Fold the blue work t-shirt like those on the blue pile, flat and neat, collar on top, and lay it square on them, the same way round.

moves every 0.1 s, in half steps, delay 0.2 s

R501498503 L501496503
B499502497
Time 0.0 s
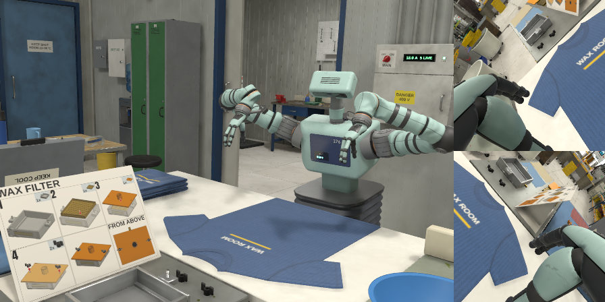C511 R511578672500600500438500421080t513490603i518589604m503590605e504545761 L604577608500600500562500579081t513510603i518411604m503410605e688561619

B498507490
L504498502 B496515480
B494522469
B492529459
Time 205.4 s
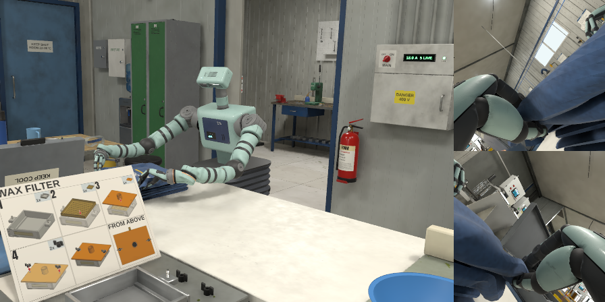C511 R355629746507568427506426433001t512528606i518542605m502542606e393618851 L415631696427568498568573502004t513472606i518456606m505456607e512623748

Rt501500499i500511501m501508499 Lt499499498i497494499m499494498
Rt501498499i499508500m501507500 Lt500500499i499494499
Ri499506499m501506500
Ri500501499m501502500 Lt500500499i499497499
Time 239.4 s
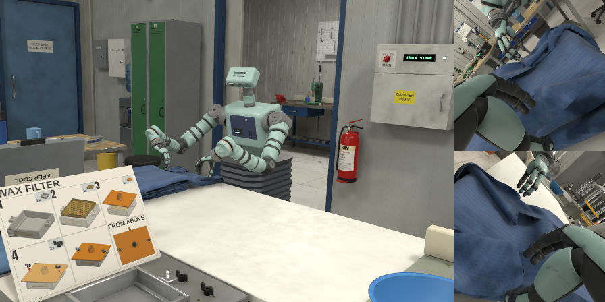C511 R423638813511598482549479415046t512510605i518569605m504569605e433626901 L476637772486599508584516448043t512488604i518433605m503433606e552628794

R503516499505504503500 L499514506496504494500
R502512501503502503500 L500510504497502497500
R502504501 L501504503
R502498501
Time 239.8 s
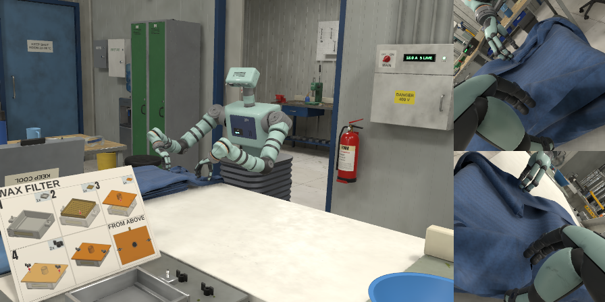C511 R423642813508599486547484413046t512510605i518569605m504569605e434627900 L476641773492599506583510446043t512488604i518433605m503433606e551628794

hold
hold
R506498505i500499500m500499500 L501498503
R508498510 L503500503
R510498511 L503500503
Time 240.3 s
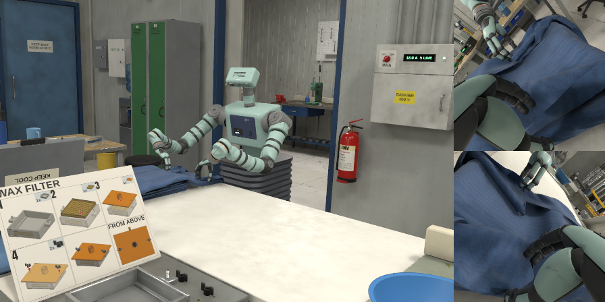C511 R423642812507599486547485413046t512510605i518569605m504569605e434627900 L476642773492600505583509445043t512488604i518433605m503433606e551628795

R508500510 L503500503
R506498507
hold
hold
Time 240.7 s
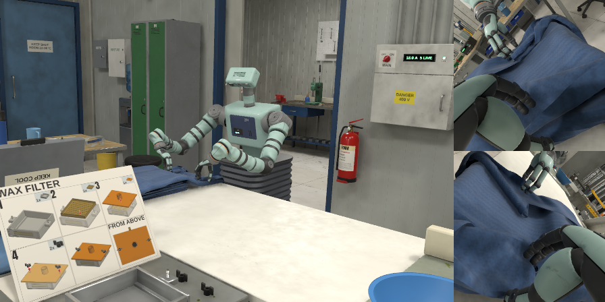C511 R425643814507599486547485413045t512510604i518568605m504568605e435629902 L476642773492600505583509445043t512488604i518433605m503433606e552628795

Rt501503500i500498500m500498500 Lt500498500i500502500m500503500
Rt501507500i500496500 Lt501495500i500503500m500502500
Rt501514498i500491499m500496499 Lt500498500i500502500m500502500
Rt501518497i500488498m500494499 Lt500495500i500503500m500502500
Rt501513497m500493499 Lt500498500m500503500
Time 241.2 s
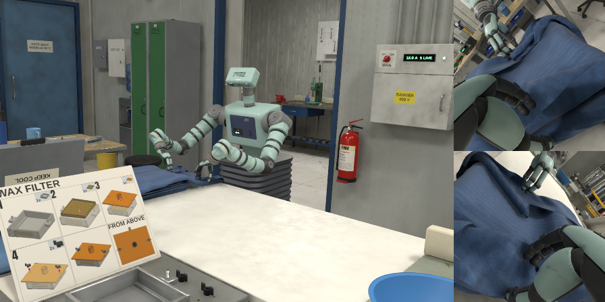C511 R425643814507599486547485413038t513514604i518565605m504566605e435629902 L476642773492600505583509445038t513486604i518435605m503435606e552629795

Rt500505499 L501496503t500496500i500503500
R502496501t500499500i500499500m500496500 Lt500499500m500502500
Rt499489503i500506502m500501501 Lt500498500i500502500
Lt501491498i500506499m500504499
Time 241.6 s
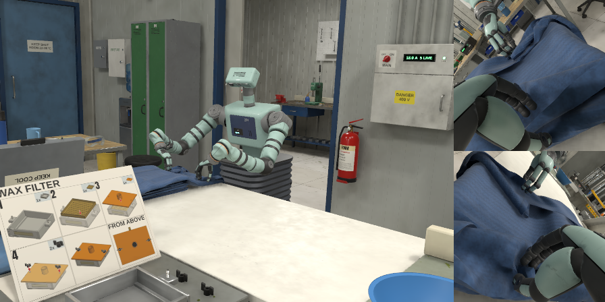C511 R425643814507599486547485413016t514528602i518554604m504559604e435629902 L476642774492600505583509445032t513483604i518438605m503437605e552629795

Lt500498500i500501500m500501500
Rt500500501i500499500m500498500 Lt500494499i500504499m500503499
Rt500503500m499500500 Lt499502500i500499500m500500501
R502496501t500508499i500496499m500499500 L501496503t500496499i500504499m500502499
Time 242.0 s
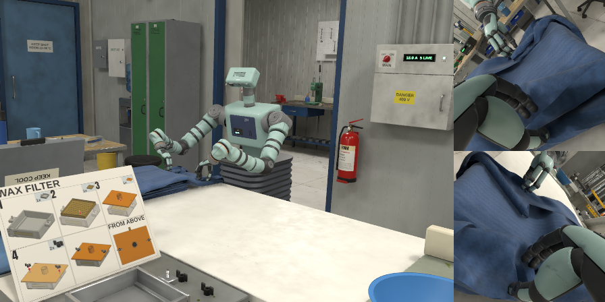C511 R425643814507599486547485413029t513519605i518560605m504560605e435629902 L476642774492600505583509445024t513478604i518442605m503440605e552629795

Rt500509498i500495499m500498500 Lt500502501i500500501m500502500
Rt500505499i500497500m500499500 Lt500498500i500501500
Rt500501500i500499500m500499500 Lt501493498i500504499m500503499
Rt500501500i500499500m500499500 Lt500499500i500501500m500500501
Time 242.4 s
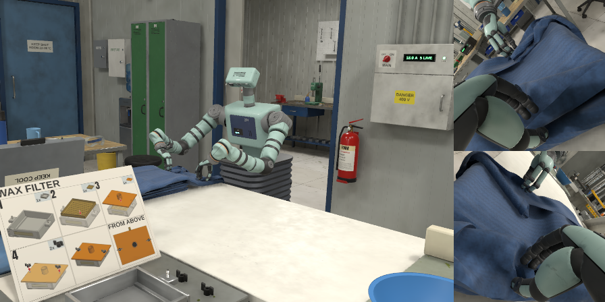C511 R425643814507599486547485413017t513527604i518555605m504558605e435629902 L476642774492600505583509445022t513477604i518443605m503442605e552629795

Rt501505498i500496499m500497499 Lt500496500i500503500m500501500
Lt499504502i500498501m500499501
Rt500503500m500498500 Lt500496499i500503499m500503499
Rt499495502i500501501m500499501 Lt500501501i500500501m500502500
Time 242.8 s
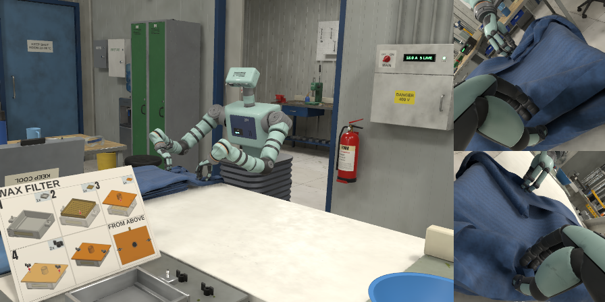C511 R425643814507599486547485413013t513529603i518553604m504556604e435629902 L476642774492600505583509445016t513473604i518446605m503443605e552629795

R504496502t499496502m500501501 Lt500499500i500500501m500501500
Rt500505498i500496499m500497499 Lt500494498i500503499m500502499
Rt501514495i499490497m500495498 Lt499500500i500501500m500500501
Rt501514495m500494498 Lt500496499i500504499m500502500
Rt501510497i500493498 L499496502t500503502i500500501m500501501
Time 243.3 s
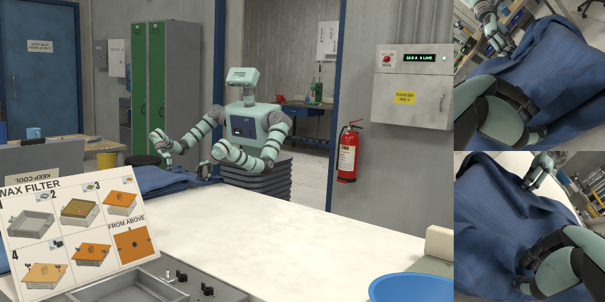C511 R426643814507599486547485413012t513529604i518552605m504555605e435629902 L476642774492600505583509445014t513472604i518446605m504445605e552629795

Rt501509497 Lt500502501m500501500
Ri500493498m500497500 Lt501495499i500504499m500503499
Rt501509496i499492497 Lt500499500i500502500m500503500
R502496501t501510496i499491497m500496499 Lt500499500i500501500m500501500
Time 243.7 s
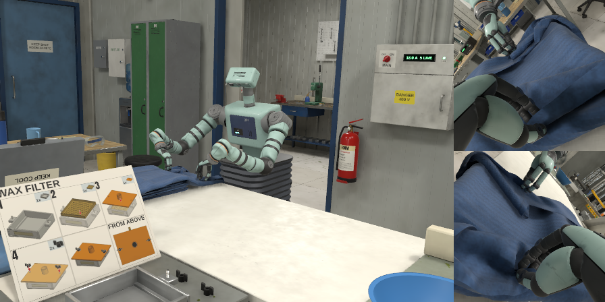C511 R426643814507599486547485413000t513536602i518548604m504551603e435629902 L475642774492600505583509445012t513472604i518448605m504446605e551628795

Rt501511496 Lt500494498i500504499m500502499
Ri500490497 Lt501486495i499510497m500504498
Lt502484494i499511496m500505498
Rm500496499 Lt500505502i500497501m500500501
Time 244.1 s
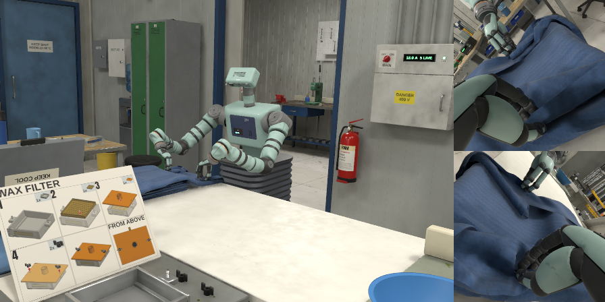C511 R426643814507599486547485413000t513536602i517548604m503549604e435629902 L475642774492600505583509445006t513469604i518451605m504449605e551628795

Rt501510496i499491496 Lt500499500i500503499m500499501
Rt500509497i499492497m500497499 Lt501492497i500507498m500501500
Rt501511496i499491497 Lt502486494i499510496m500504498
Rt501513495i499490496m501496499 Lt502486494i499510496
Ri499489495 L501496503m500503499
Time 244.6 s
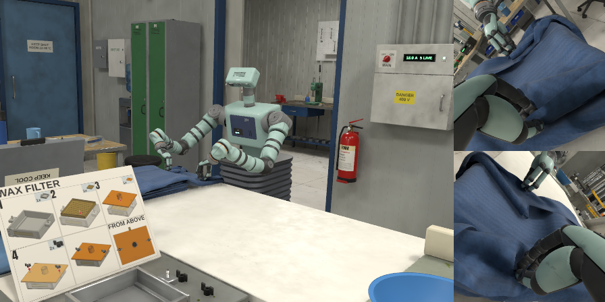C511 R426643814507599486547485413000t514536603i518547605m503549604e435629902 L475642774492600505583509445000t513465603i518454605m504452604e551628795

Rt501514494i499488495m500495498 Lt502486494i500511496
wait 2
Lt502486494m500502499
hold
R502496501
R504494502 L501494503t502486494
R504490500 L500490504
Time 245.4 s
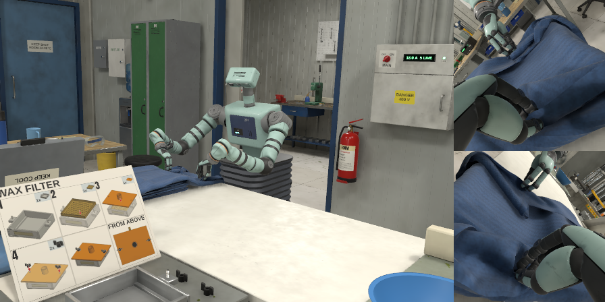C511 R426643814507599486547485413000t514536603i519547605m503549605e435629902 L475642774492600505583509445000t513465603i518454605m503455603e551628795

R506486501 L501486507i499512495
R508482502 L500482509
R511478501 L499478511t502486494
R511476501 L499474513
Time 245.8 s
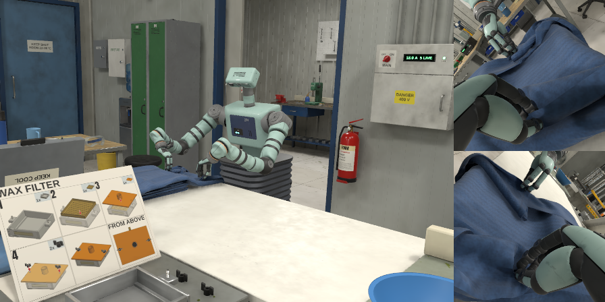C511 R427640814507599486547485413000t514536603i519547605m503549605e434628902 L475640775492600505583509445000t513464603i519454605m503455603e551628795

R511474501 L497474512
R511474501 L497474512
R511478501 L499478511
R509480500 L499480511
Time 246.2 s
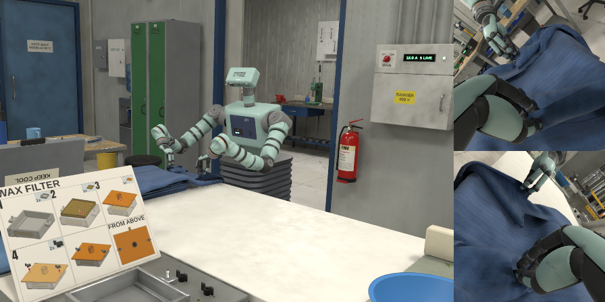C511 R429636814507599486547485413000t514536603i519547605m503549605e433627902 L474636777492600505583509445000t513464603i519454605m503455603e551627794

R506484501 L498484508
R506488501 L500488504
hold
L501496503
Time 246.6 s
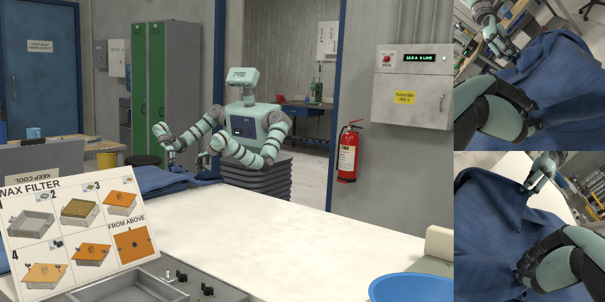C511 R430633813507599486547485413000t514536603i519547605m503549605e432625901 L474632779492600505583509445000t513464603i519454605m503455603e551625792

Le489500504
hold
hold
hold
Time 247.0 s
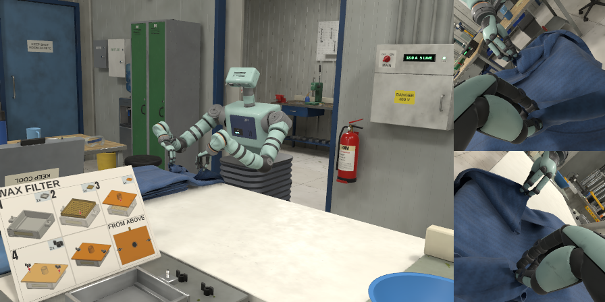C511 R430633813507599486547485413000t514536603i519547605m503549605e432625901 L474632779492600505583509445000t513464603i519454605m503455603e550625793

R501496503 L500492504
R498498504499500497500 L498488508498502499500
R496498505495498496500 L495486511
R495498506493496497500 L492484516500502500500
R495498506493496497500 L491480520
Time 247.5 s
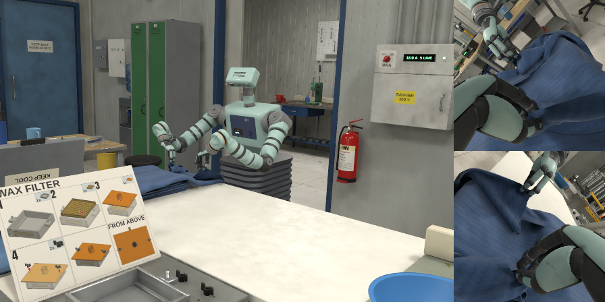C511 R430633813508599486547484413000t514536603i519547605m503549605e432625901 L473631779493600505583509445000t513464603i519454605m503455603e550625793

R496496505491498496500 L490478522500502500500
R497498505491498496500 L488478525500504500500
R497498507494496495500 L486480526500504500500
R495496506494496495500 L485484528500504500500
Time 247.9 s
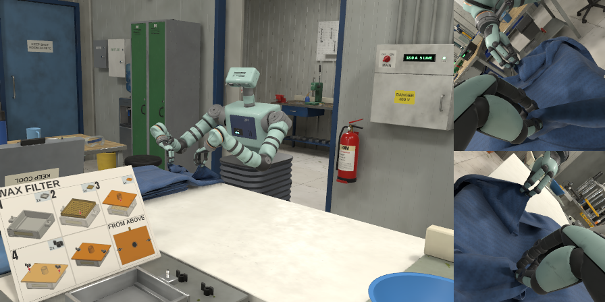C511 R429633814512597480549477416000t514536603i519547605m503549605e433627903 L471628783493600505582508444000t513464603i519454605m503455603e548623792

R495498506491496496500 L487488529500504500500
R496498505491496496500e511510496 L487492529500504500500e479502512
R496498505494498495500 L486496531500504500500
R496498505494498495500 L486500531500504500500
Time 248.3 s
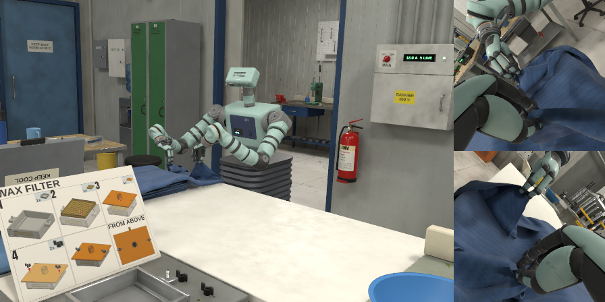C511 R428633815516596475550471419000t514536603i519547605m503549605e433628904 L468625789493600505580508441000t513464603i519454605m503455603e545622792

R496498505493496497500 L486502531500504500500
R497498505495496497500 L485506533502506501500
R498498504496498498500 L485508533502506501500
L485508533500504500500
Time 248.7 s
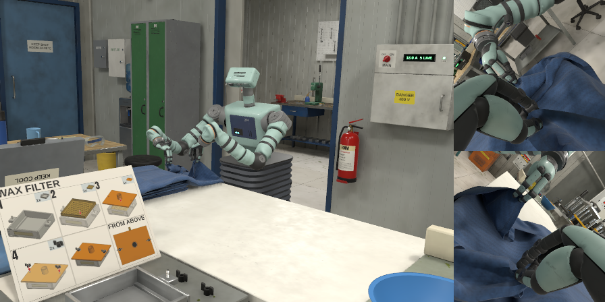C511 R426633816520593470551464422000t514536603i519547605m503549605e435630904 L464625796494600505579508439000t513464603i519454605m503455603e541622795

L486510531499504502500
L487510529499506502500
L487512527500504500500e481508522
L488514525
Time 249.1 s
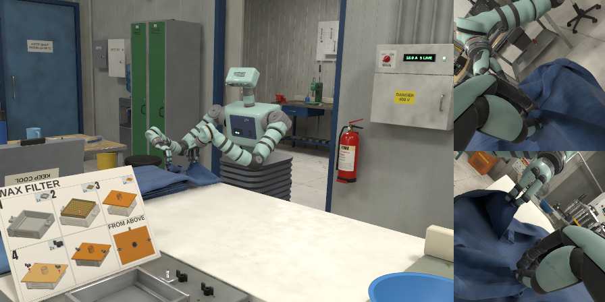C511 R426633816521593469551463423000t514536603i519547605m503549605e435630904 L460628803494600506576509436000t513464603i519454605m503455603e539624799

L487516523e493504510
L487518523e499500502
L490520522e498504504
L491522520e498504504
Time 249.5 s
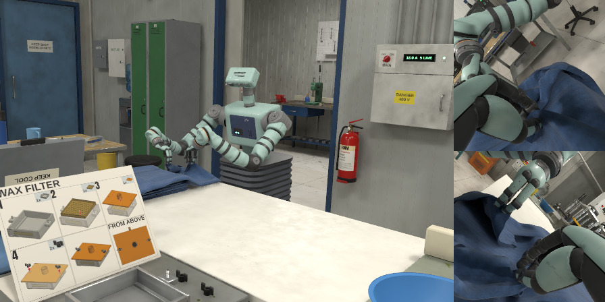C511 R426633816521593469551463423000t514536603i519547605m503549605e435630904 L456632809494600506575508434000t513464603i519454605m503455603e536626802

L491520516e501500498
L492516512
L495514511
L498510510e499500502
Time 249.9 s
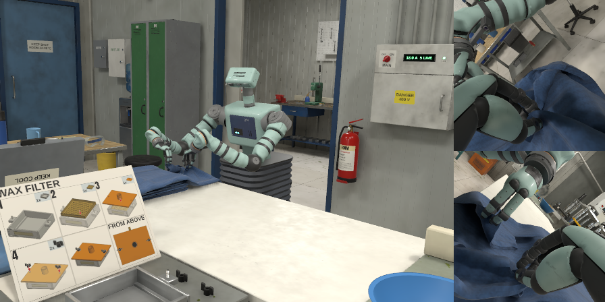C511 R426633816521593469551463423000t514536603i519547605m503549605e435630904 L454637812494600506575508434000t513464603i519454605m503455603e537627802

L499506506e502496496
L501502503e499496497
hold
hold
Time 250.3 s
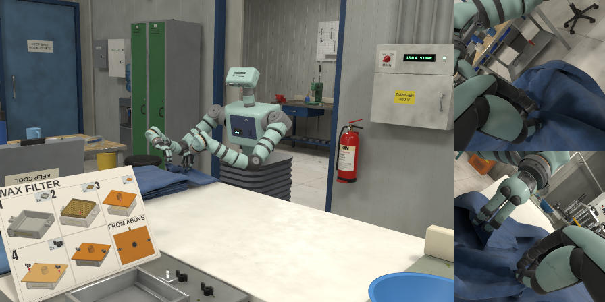C511 R426633816521593469551463423000t514536603i519547605m503549605e435630904 L453640814494600506575508434000t513464603i519454605m503455603e537627803

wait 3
L501500503498500499500
L498502504
L497504505497500497500
L497504507495500496500
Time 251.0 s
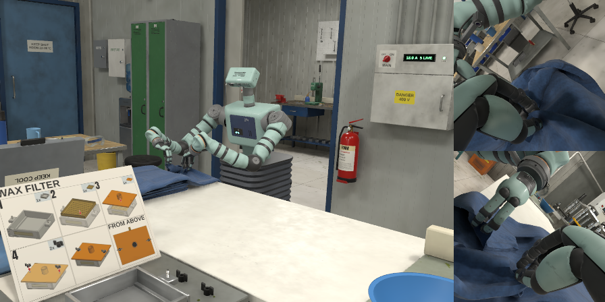C511 R426633816521593469551463423000t514536603i519547605m503549605e435630904 L452641814494600505575508434000t513464603i519454605m503455603e537627803

L497506507
L497506505497500497500e494490495
L497506505495500496500e494486489
L496506505495500496500e493488492
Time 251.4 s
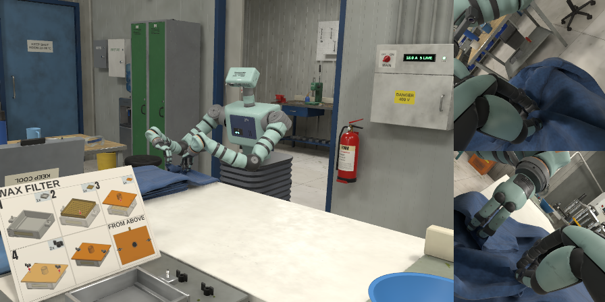C511 R426633816521593469551463423000t514536603i519547605m503549605e435630904 L451642815496600503575505434000t513464603i519454605m503455603e536627803

L496504505e492492498
L497500505498500499500i497511495
L499496506t501491497i498507497m500501500
L497492507t501501500i499501499m500497501
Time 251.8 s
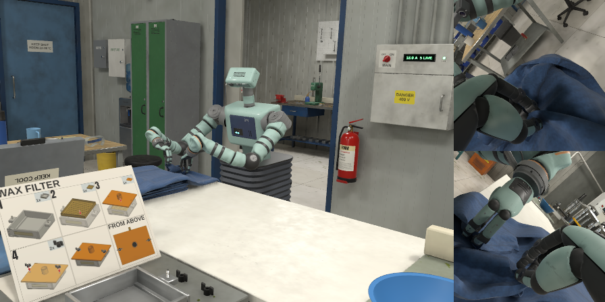C511 R426633816521593469551463423000t514536603i519547605m503549605e435630904 L450644816500600500575500434000t513464603i519454605m503455603e534624802

L495490506t501511502i500492500m500491502
R502496501 L495488506t501509502i499496501m500495502
L497488507t501513502i499491501m500492501
L497488507t500505500i500497500m500498500
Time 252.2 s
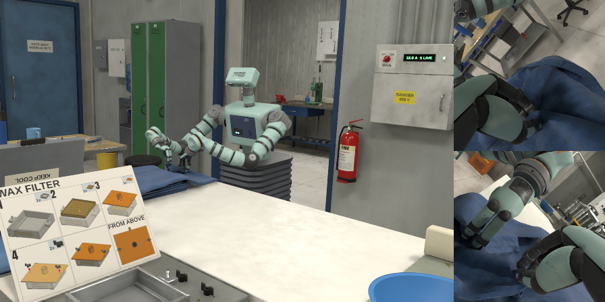C511 R426633816521593469551463423000t514536603i519547605m503549605e435630904 L449644817500600500575500434002t512466603i518452605m503451604e533623802

L498484504t500507500i500493500m500494500
L502478501t500506500i500494500m500494500
L505470498i500495500
L508464497
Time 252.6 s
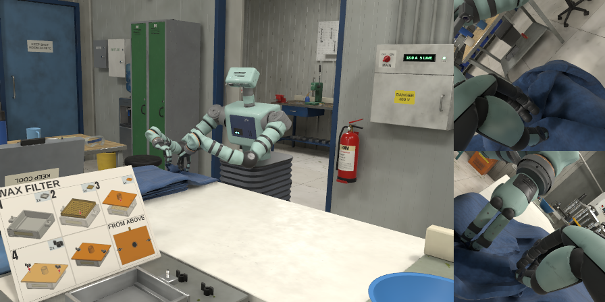C511 R426633816521593469551463423000t514536603i519547605m503549605e435630904 L448641818500600500575500434020t513477605i518445605m503445605e532622802

L509460495500498500500
L512456492502494501500
L518454484501486503500
L527454475503480503500
